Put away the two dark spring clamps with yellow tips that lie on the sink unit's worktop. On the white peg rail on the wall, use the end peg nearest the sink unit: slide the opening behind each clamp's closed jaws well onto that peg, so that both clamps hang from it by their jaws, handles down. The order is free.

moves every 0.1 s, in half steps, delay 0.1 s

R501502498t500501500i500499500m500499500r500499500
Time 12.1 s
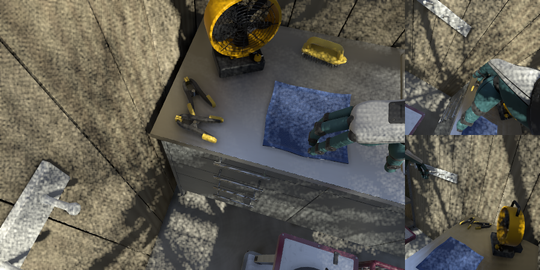C563 R555610291500600500405500530096t515488623i521606624m504606625r487607622e630597213

R497504505500498500500t500512501i500488501m500488500r500488500
R488508516502496499500t500511501i500487501
R473516535502494501500t500512501i500488501m500488500r500489500
R460524555504490501500i500495500m500495500
R450530573504486501500t500502500i500501500m500500499r500496500
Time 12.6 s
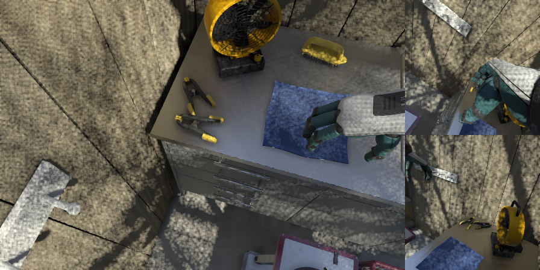C563 R550613298500600501403499525075t515502625i521591626m504592625r488593622e628594220

R442534581506484500500t500508500i500496500m500498500
R442534581506484500500t500501500i500500499m500499500
R442536579506484500500t500508500i500495500m500496500r500499500
R442538581506484500500t500498500i500501500m500498500
R442538581507484502500m500499500
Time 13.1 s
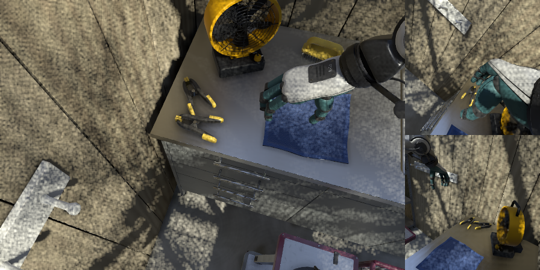C563 R534622320499600505401499511066t515508625i521588625m504590625r488591622e618587242

R444540581507484502500
R444540581507484502500
R442542579508486500500
R442544579508486500500
R445546576507484502500
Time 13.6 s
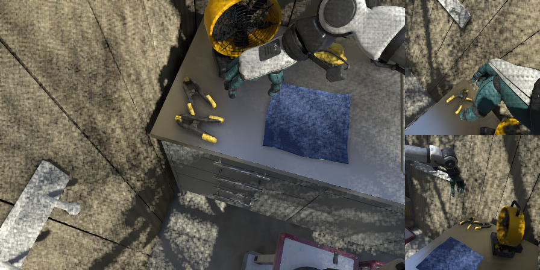C563 R519633342498599510400498496070t515504625i521590626m504590625r488590622e607587267

R448548578507484502500
R449550575506484500500
R446552574506484500500
R448556573507484502500
R448560573507484502500
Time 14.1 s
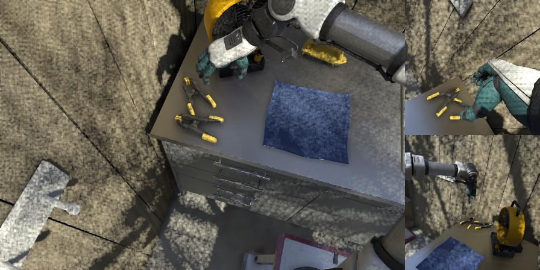C563 R504646363495599514402498481070t515504625i521590626m504590625r488590622e598599295

R453562568506486500500
R453566568506486500500
R456570565507484502500
R458574558507484502500
R463582552506484500500
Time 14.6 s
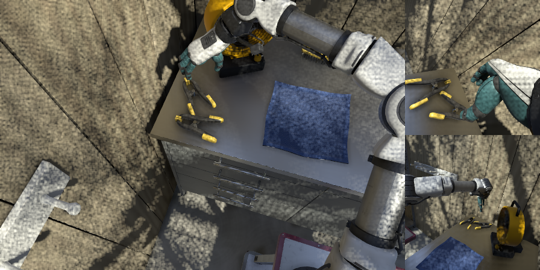C563 R491665381492598518406498467070t515504625i521590626m504590625r488590622e587616316

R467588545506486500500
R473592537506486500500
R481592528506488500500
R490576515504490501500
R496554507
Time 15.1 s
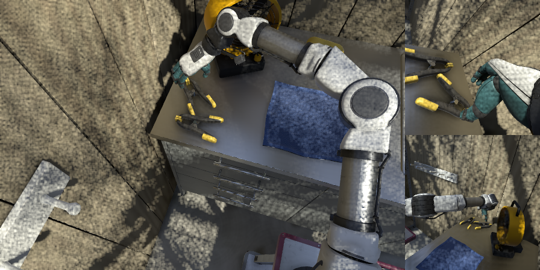C563 R485688391489597521410500456070t515504625i521590626m504590625r488590622e580633327

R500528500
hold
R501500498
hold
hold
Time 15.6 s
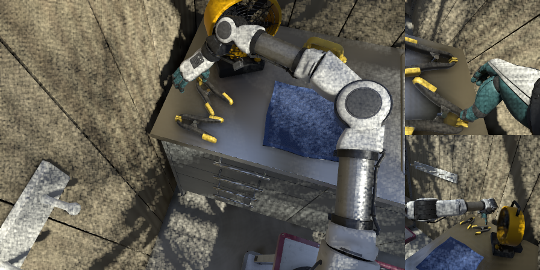C563 R484691391489597521410500455070t515504625i521590626m504590625r488590622e580635328

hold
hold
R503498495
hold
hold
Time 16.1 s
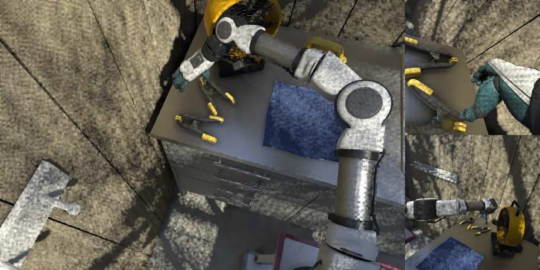C563 R485691391489597521410500455070t515504625i521590626m504590625r488590622e580634328

hold
hold
hold
R503500497
R512496497502498499500e503494497
R522494498502494499500e509494495
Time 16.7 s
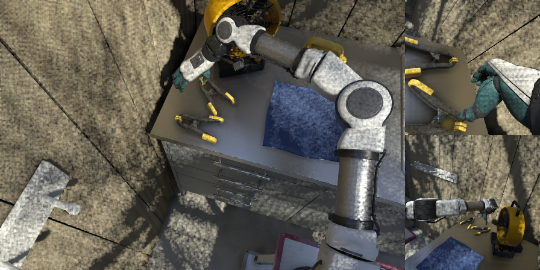C563 R485691391489597521411500455070t515504625i521590626m504590625r488590622e581634328

R543496498500490500500e524502495
R560502499500486500500e534510496
R563514501501486502500e535516498
R554528499500488500500e532520501
R533538499500492500500
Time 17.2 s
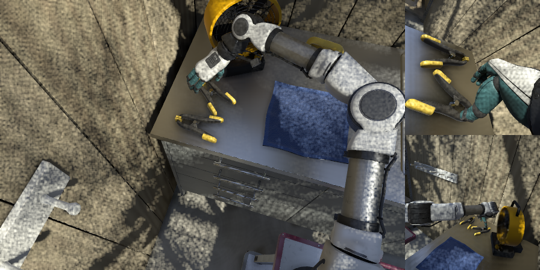C563 R499694392487597520416500446070t515504625i521590626m504590625r488590622e589636327

R514540498
R506540498500498500500
R503536497
R501526498
R501518498
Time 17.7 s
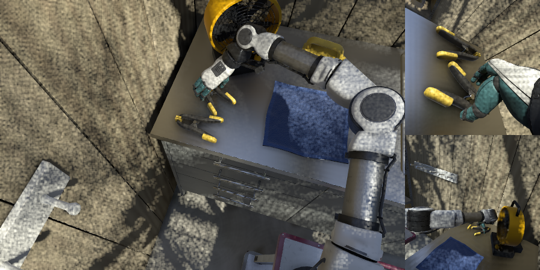C563 R500703392486597520417500444070t515504625i521590626m504590625r488590622e591642329

hold
R501502498
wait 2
Rt500504500i500496500m500495500r500495500
hold
Ri500496500m500495500r500495500
Rt500504500i500495500m500495500r500495500
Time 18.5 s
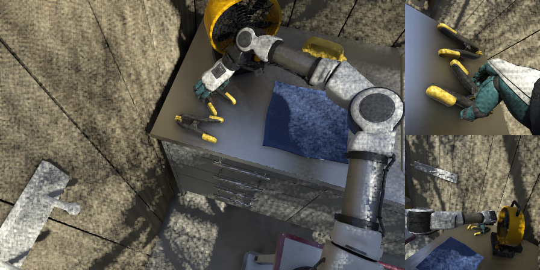C563 R500704392486597520417500444063t515508625i521586626m504586625r488586622e591642329

Rm500495500r500495500
Rt500503500i500495500m500495500r500495500
Rt500504500i500495500m500495500r500495500
Rt500500499i500500499m499500500r500495500
Rt501514499i500494500m500497500r500497500
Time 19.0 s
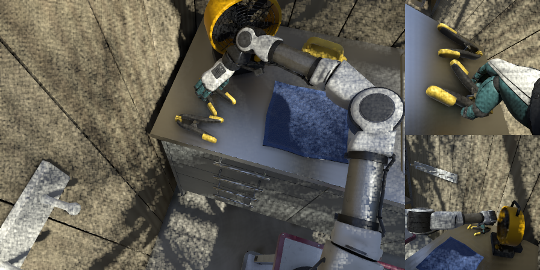C563 R500704392486597520417500444056t515510625i521581626m504580625r488579622e591642329

Rt502528496i500487499m500494499
Rt502537492i499480497m501490498r500495499
Rr500494499
R501494498t501536491i499477496m500486497
R501484498
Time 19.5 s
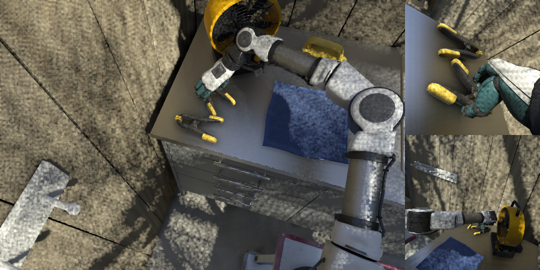C563 R500704392486597520417500444052t516513624i520581626m504580625r487577622e591642329

R501468498r501494499
R501454498m501488497
R501452498
R501462498
R501476496
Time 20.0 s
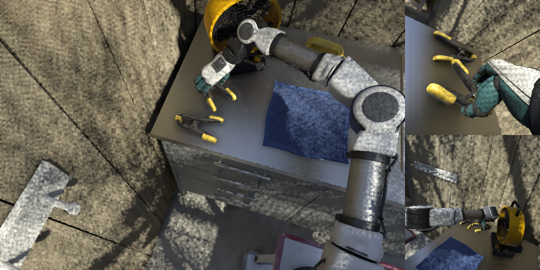C563 R500695392486597520417500444052t516512625i520581626m504579625r488576622e590638327

hold
R501498498
hold
hold
R499486490503498503500t500537490i500478496
R496472478507496508500
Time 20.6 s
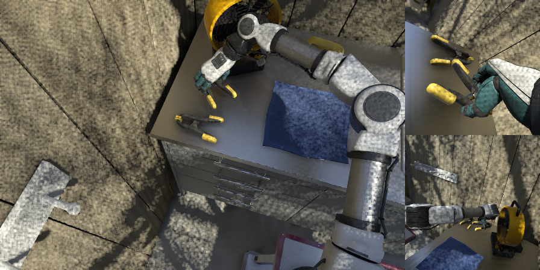C563 R500693391486597520417500444052t516512625i520580626m504579625r488576622e591637327

R490452459513492515500
R485438440516490520500e553466466
R482434424519488524500
R479438412520486525500
R477446405520486527500
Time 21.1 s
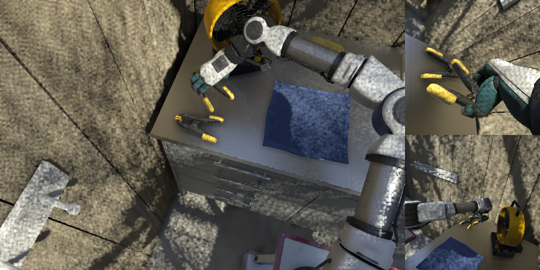C563 R496679378469590531423495437052t516513625i521580626m504579625r488577622e604630318

R476452403520486527500
R475456401520484527500
R473460400520484527500
R473464400520486525500
R472466398518486526500
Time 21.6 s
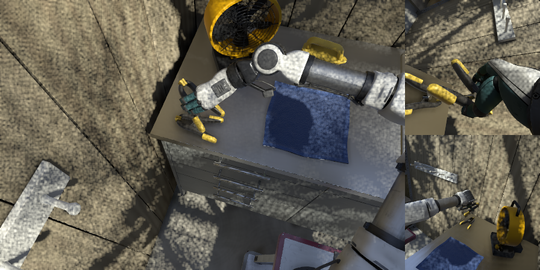C563 R488666353444572541433491426052t516513625i521580626m504579625r488577622e619632310

R470468396520486527500
R469472399520486527500t499537491r500495499
R469474399520484527500
R469476399520484527500
R467476399520486527500
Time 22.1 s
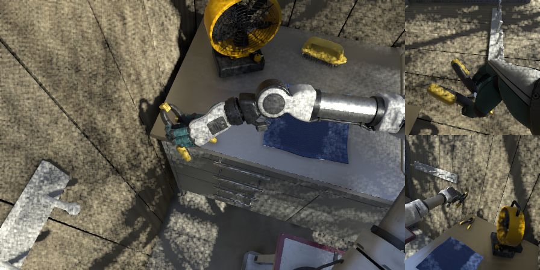C563 R479657327424548544446491417052t515512625i521580626m504579625r487577622e625638309

R464478396520486527500
R462478398520484527500
R461480403520484525500
R456480400520484525500
R455480403520486525500
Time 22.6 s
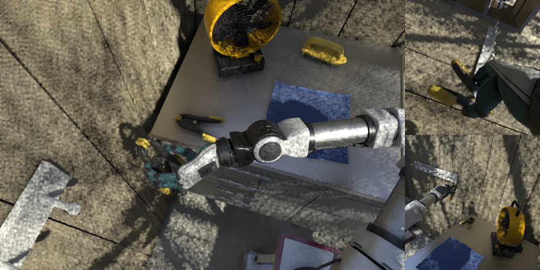C563 R468650301410520540459496409052t514512625i521580626m504579625r487577622e618639314

R452480406520486527500
R448480407520486527500e422472531
R444480416519488524500e411468530
R443482427516488520500e409464522
R453486445511492516500e425468513
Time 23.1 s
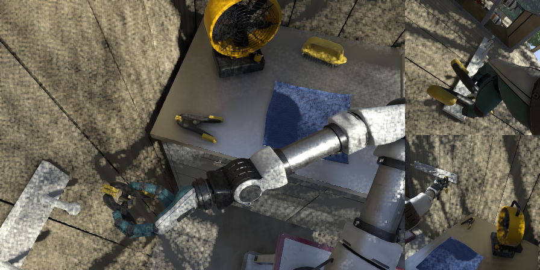C563 R454644277405493530470504405052t514512625i521580626m504579625r487577622e597629321

R470490467507496508500e452480506
R485494484e476490503
Re494498500
hold
hold
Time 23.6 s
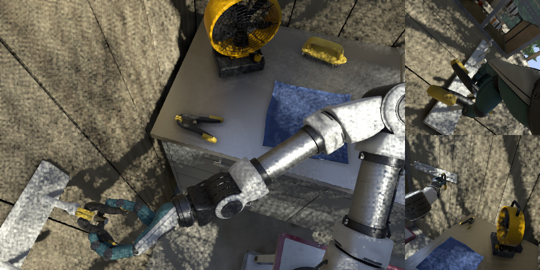C563 R448642271405486527472507404052t514512625i521580626m504579625r487577622e591626321

Rt501537491
hold
R501502498
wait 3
R498500499499498502500
R490502501495498506500
R480502504493498506500
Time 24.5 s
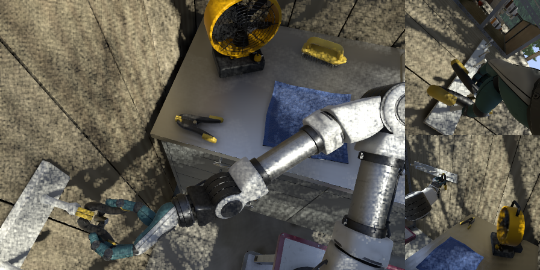C563 R447642271405485526473505404052t514512625i521580626m504579625r487577622e589629323

R474502505493500506500
R471504506
R471504506499500502500
R471504506
R471504508
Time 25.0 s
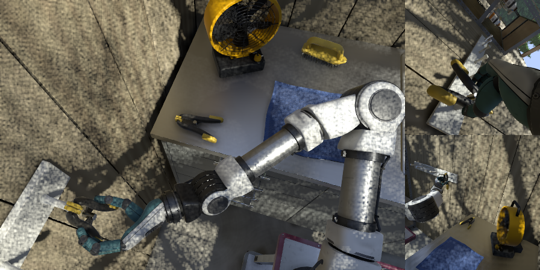C563 R440643274405483526473501404052t514512625i521580626m504579625r487577622e581633328

R473504506
R473506506t502537491
R471508506
R471508506
R473510506
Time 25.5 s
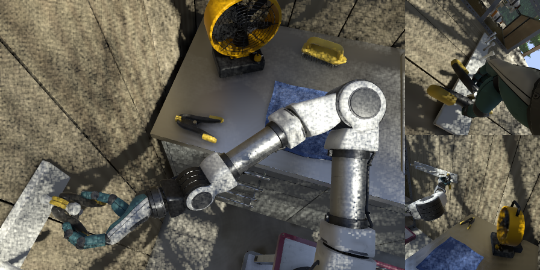C563 R432644276405483526473501404052t515512625i521580626m504579625r487577621e573636330

R474512505
R476512505
R478512504
R484510503
R490504501
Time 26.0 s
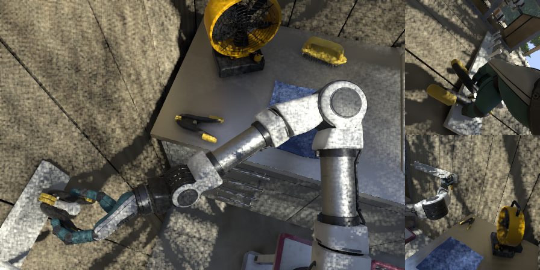C563 R425647278405483526473500404052t515512625i521580626m504579625r487577621e567639332

R496502499
hold
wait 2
Rt500519497i500489498m500494498r500498500
Rt500501500i500499500m500499500r500499500
Rt500498500i500502500m500502500r500502500
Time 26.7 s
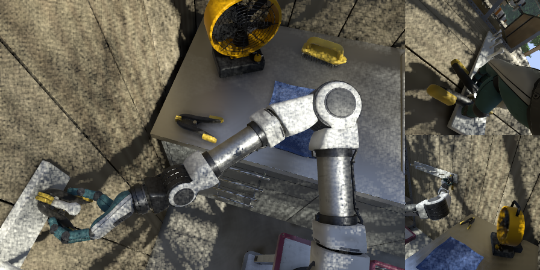C563 R424648279405483526473501404054t515511625i521581625m504579625r487577622e566639332

Rt500497500i500504500m500504500r500504500
Rt500491499i500511500m500511500r500512500
Rt500490499i500511500m500510500r500512500
Rt500495500i500505500m500506500
Ri500499500
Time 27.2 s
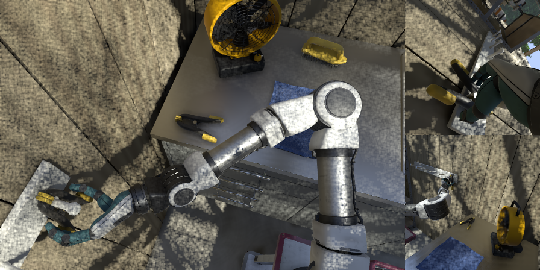C563 R424648279405483526473501404075t515501624i521592626m504590625r487590622e566639332

R509500495t500502501
R524500491t500502500
R547500482
R570500476
R572500475e565488487
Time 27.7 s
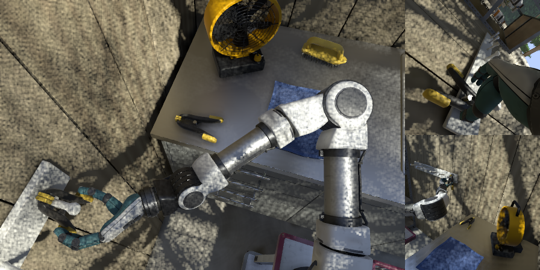C563 R433648276405483526473501404071t515503624i521590626m504590625r487590622e574636330

R557500479e551494489
R533500486e531498493
R516500491
hold
hold
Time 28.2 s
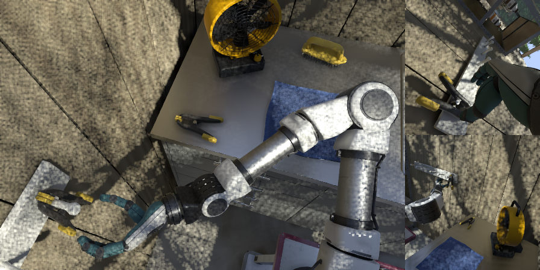C563 R441648273405483526473501404071t515503624i521590626m504590625r487590622e582635328

hold
R512500505498500494500
R524500512497500488500
R541500528494500479500
R552504541492500471500
R555506555490500465500
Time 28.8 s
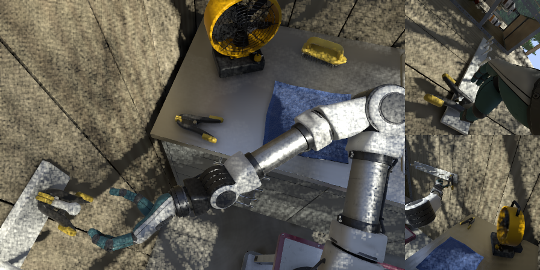C563 R449649279404498527473500404071t515503624i521590626m504590625r487590622e594636325

R553508562489500464500
R549508567489502464500
R545510568489502464500
R541514569489500462500e529502485
R541516571489500462500
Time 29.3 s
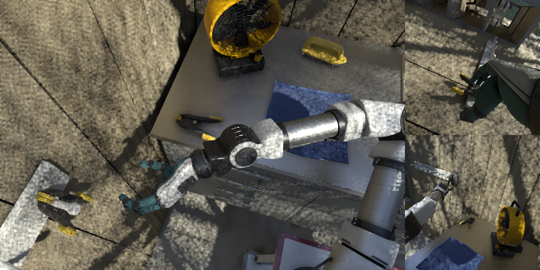C563 R461653297409532526473500404071t515503624i521590626m504590625r487590622e609642321

R538518572489500464500
R535518571489502464500
R533520572489502462500
R533522572489502462500
R529524573489502462500
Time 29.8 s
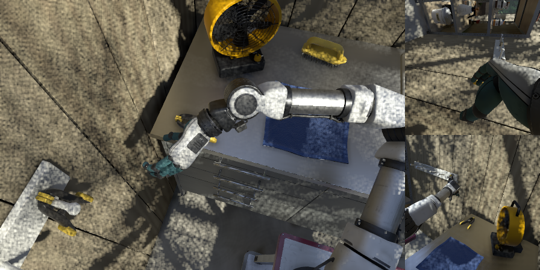C563 R471659317426563521472499404071t515503624i521590626m504590625r487590622e608637320

R527526573489502462500
R527528571489500464500
R527530571491500463500
R524534570491502463500
R523538571491502461500
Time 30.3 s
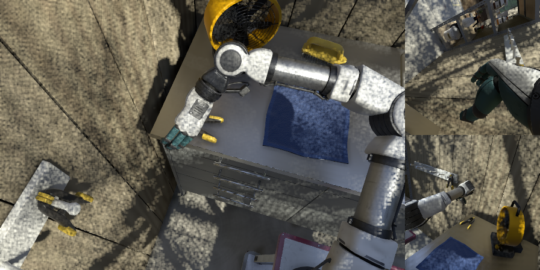C563 R479668337451586514472499404071t515503624i521590626m504590625r487590622e597632322

R522542569489502462500
R519546567489502462500
R516552564491500461500
R515558558491500463500
R511564547492502467500
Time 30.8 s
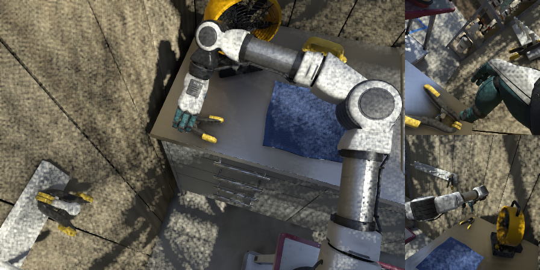C563 R485681354484599504471499404071t515503624i521590626m504590625r487590622e578634328

R509568537494502471500
R504556522496500478500
R503540510497500488500
R501518502
R502506499501500498500
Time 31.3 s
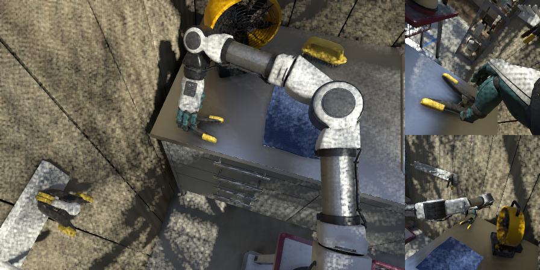C563 R487693360500600499470499405071t515503624i521590626m504590625r487590622e569640332

hold
hold
R501506498
R501514496
R501524496e502504501
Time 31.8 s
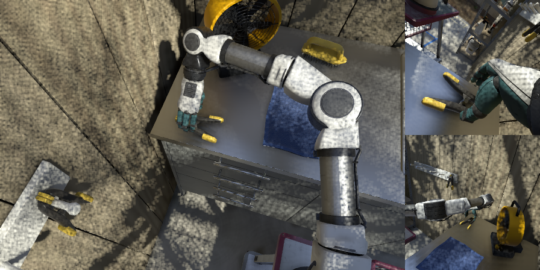C563 R487695360500600500470500405071t515503624i521590626m504590625r487590622e568640332

R501534498e503508503
R501540498
R501540498
R501526498
R501518498
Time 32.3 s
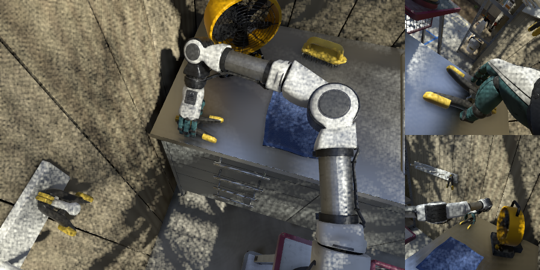C563 R487704360500600500470500405071t515503624i521590626m504590625r487590622e569644333

hold
hold
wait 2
Rt500506500i500496500m500495500r500495500
hold
Rm500495500r500495500
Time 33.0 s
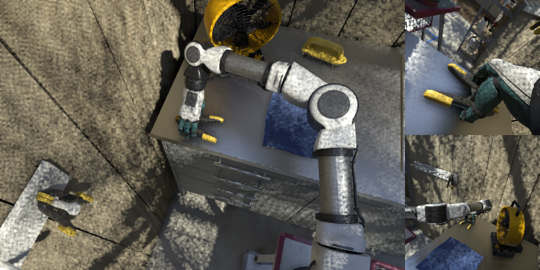C563 R487705360500600500470500405066t515506624i521588626m504588625r487588622e569644333

Rt500505500i500496500m500495500r500495500
Rt500505500i500496500m500495500r500495500
R501500498t500505500i500496500m500495500r500495500
Rt500499500i500496500m500495500r500495500
Rt500506500i500497500m500498500
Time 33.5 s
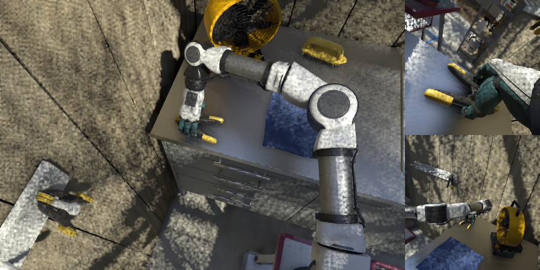C563 R487705360500600500470500405056t515511624i521583626m504581626r487581622e569644333

Rt501521498i500490499m500496499
Rt502535493i500484498m500493498r500496499
R501498498t502537491i500482497m501490498r500495499
R501490498t502537490i499479496m501488497
R501478498r501494499
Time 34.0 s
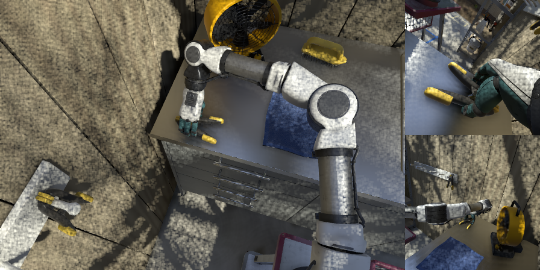C563 R487705360500600500470500405052t516514625i521582626m504580625r487579621e569644333

R501462498
R501448498t501536490
R501454498
R501468498
R501484498
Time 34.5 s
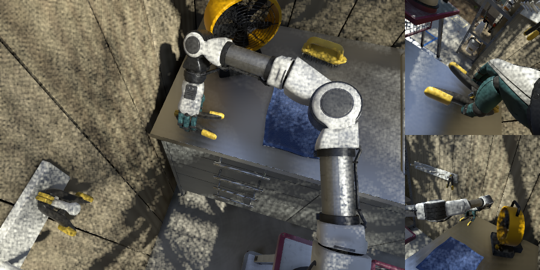C563 R487695360500600500470500405052t517514625i520581625m504580625r488579621e569640332

hold
hold
hold
R500488492502500506500
R497472482505500511500t500536490
R494450466508500521500
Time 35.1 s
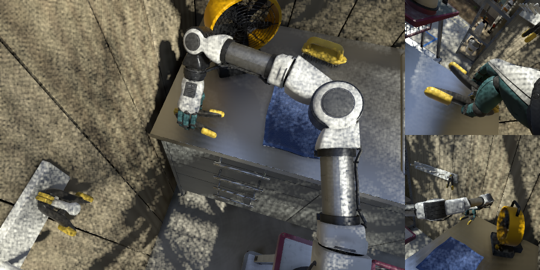C563 R487692359498600501470500405052t517514625i520581625m504580625r488579621e571638331

R492434450510500528500e563460473
R490428436510500535500e574458468
R487430427511498538500
R485436419513498538500
R483442413513500538500
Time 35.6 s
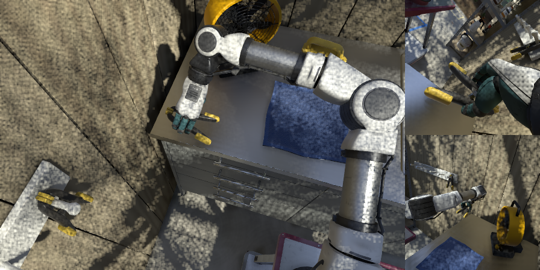C563 R483675345470595510471501404052t516514625i520581625m504580625r488579621e589629323

R482448407511500538500
R482454407511500538500t499536490i500479497
R480458408511498538500
R477458405511498538500
R475462405511498538500
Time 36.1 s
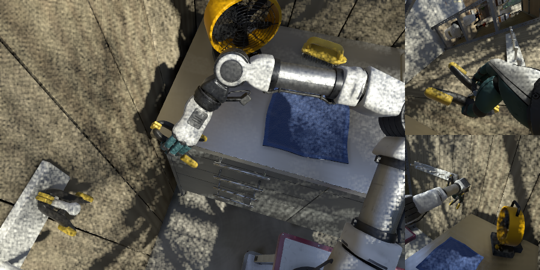C563 R476662322441578520470502405052t515514624i521581626m504580625r488579621e605628317

R474464401513498538500
R472468404513500538500
R468470405511500538500
R466470406511498538500
R463472407513498538500
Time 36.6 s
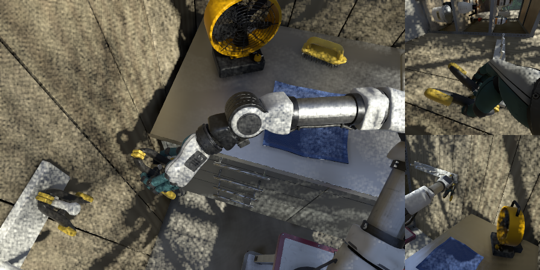C563 R467652298419552528469503405052t515514624i521581626m504580625r488579621e610628314

R456472406513498538500
R452474412513498538500
R447474419511498536500
R448476434509498533500
R456482450509498522500
